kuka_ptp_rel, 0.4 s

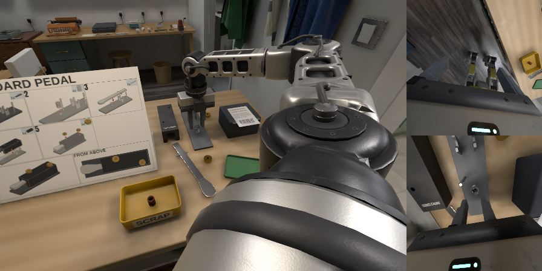R joints 79 89 -89 92 -91 80 -135, 359 -527 57, 0 0 -100, -68 -73 0, 30. L joints 132 43 -102 107 -56 98 -117, 367 168 315, 0 0 -100, 0 -100 0, 110. Torso joints 386. Base. Head -61 40. Camera 82 -74 449, 37 -67 -64, -87 -49 0

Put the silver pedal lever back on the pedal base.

R: PTP_REL {A1 -2.31, A2 5.28, A3 0.81, A4 21.05, A5 -2.88, A6 -0.96, A7 8.83}
R: GRIP(33.8)
